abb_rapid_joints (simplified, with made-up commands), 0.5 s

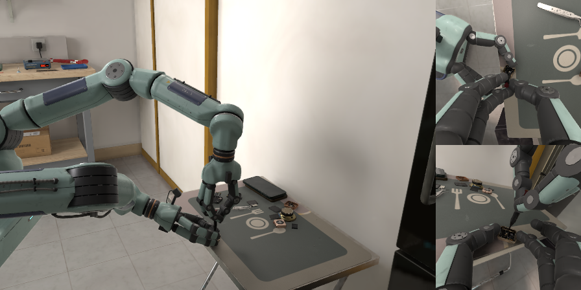R joints -8 89 39 94 65 -115 58, 703 126 24, 93 -12 -34, -4 -97 25, 45, tips 0 -27 177, 15 54 178, -15 27 182. L joints 2 62 27 60 -71 92 -150, 718 116 92, -7 1 -100, 90 43 -6, 0, tips 0 10 176, 15 -10 178, -15 1 174. Torso joints 248. Camera 708 -881 668, 1 94 -34, 100 0 2
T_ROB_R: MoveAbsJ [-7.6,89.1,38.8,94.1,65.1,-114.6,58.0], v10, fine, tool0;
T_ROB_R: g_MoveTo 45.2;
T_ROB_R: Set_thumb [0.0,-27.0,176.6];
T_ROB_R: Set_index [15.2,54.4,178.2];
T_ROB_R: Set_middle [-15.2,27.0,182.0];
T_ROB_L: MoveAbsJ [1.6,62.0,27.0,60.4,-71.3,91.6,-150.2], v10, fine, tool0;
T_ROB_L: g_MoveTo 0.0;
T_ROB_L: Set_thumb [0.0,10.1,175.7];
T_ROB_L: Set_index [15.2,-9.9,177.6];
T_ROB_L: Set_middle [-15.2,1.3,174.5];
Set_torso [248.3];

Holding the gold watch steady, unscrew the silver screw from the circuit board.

T_ROB_R: MoveAbsJ [-7.7,89.1,38.7,94.0,65.1,-114.5,58.0], v10, fine, tool0;
T_ROB_R: g_MoveTo 30.7;
T_ROB_R: Set_thumb [0.0,-19.1,174.3];
T_ROB_R: Set_index [15.2,54.5,178.1];
T_ROB_R: Set_middle [-15.2,14.9,178.8];
T_ROB_L: MoveAbsJ [3.1,63.0,31.1,60.9,-76.3,93.3,-158.6], v40, fine, tool0;
T_ROB_L: Set_thumb [0.0,-9.4,166.3];
T_ROB_L: Set_index [15.2,16.5,163.7];
T_ROB_L: Set_middle [-15.2,11.9,168.8];
